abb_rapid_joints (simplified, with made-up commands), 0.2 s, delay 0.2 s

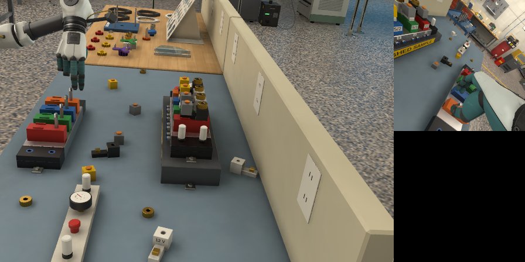R joints 58 17 57 -29 -106 74, 567 -486 126, -1 0 -100, -13 -99 0, 37, tips 15 21 124, 24 73 126, 7 73 125, -10 40 66, -22 39 59. Torso joints 318. Base. Camera 519 -1674 564, 30 85 -44, 95 -28 10
MoveAbsJ [57.9,16.7,56.7,-28.9,-106.4,74.2], v10, fine, tool0;
g_MoveTo 37.4;
Set_thumb [15.2,20.8,124.0];
Set_index [23.7,73.2,125.7];
Set_middle [6.7,73.2,125.5];
Set_ring [-9.9,40.1,66.0];
Set_little [-21.7,38.9,59.4];
Set_torso [318.5];
Set_base [0.0,0.0,0.0];

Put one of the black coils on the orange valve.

MoveAbsJ [56.9,10.9,53.7,-31.6,-103.2,77.8], v150, fine, tool0;
g_MoveTo 37.5;
Set_thumb [15.3,20.9,124.0];
Set_index [23.6,73.8,125.7];
Set_middle [6.8,73.1,125.5];
Set_ring [-10.0,40.1,66.2];
Set_little [-21.5,38.9,59.4];
Set_base [0.1,-0.1,0.0];
